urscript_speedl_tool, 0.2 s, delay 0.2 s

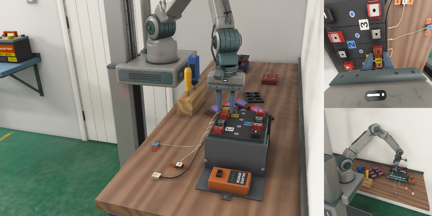R 185 433 961, 0 100 0, -94 0 35, 30. Base. Camera 583, -2 40 92, 100 6 0

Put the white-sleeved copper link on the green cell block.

speedl(in_tool([0.001, 0.000, -0.045, 0.00, 0.00, 0.00]), a=5)
rq_move(186)
set_base([0.000, 0.000, 0.00])
